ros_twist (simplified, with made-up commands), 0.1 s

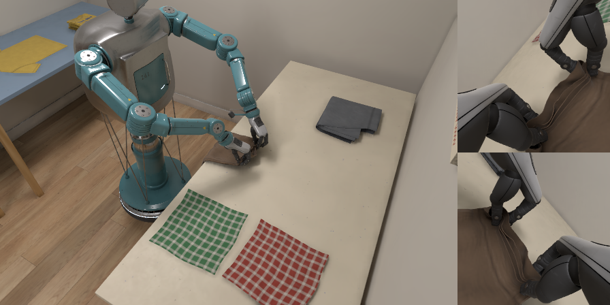R 628 -56 826, 3 3 -100, 93 36 4, 0, tips 16 36 125, 21 52 126, 3 50 125. L 646 67 826, 3 -2 -100, -94 34 -4, 0, tips 17 -36 125, 22 -52 126, 3 -49 125. Base. Camera 1067 -932 1852, -35 61 -71, 86 50 0

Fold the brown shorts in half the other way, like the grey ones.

right_twist: {linear: {x: 0.088, y: -0.002, z: -0.003}, angular: {x: 0.02, y: 0.00, z: -0.11}}
right_gripper: {position: 0.000}
right_thumb: {thumb_x: 0.000, thumb_y: 0.000, thumb_z: 0.000}
right_index: {index_x: 0.000, index_y: 0.000, index_z: 0.000}
right_middle: {middle_x: 0.000, middle_y: 0.000, middle_z: 0.000}
left_twist: {linear: {x: 0.088, y: 0.002, z: -0.005}, angular: {x: 0.00, y: 0.00, z: 0.00}}
left_gripper: {position: 0.000}
left_thumb: {thumb_x: 0.000, thumb_y: 0.000, thumb_z: 0.000}
left_index: {index_x: 0.000, index_y: 0.000, index_z: 0.000}
left_middle: {middle_x: 0.000, middle_y: 0.000, middle_z: 0.000}
cmd_vel: {linear: {x: 0.000, y: 0.000}, angular: {z: 0.00}}
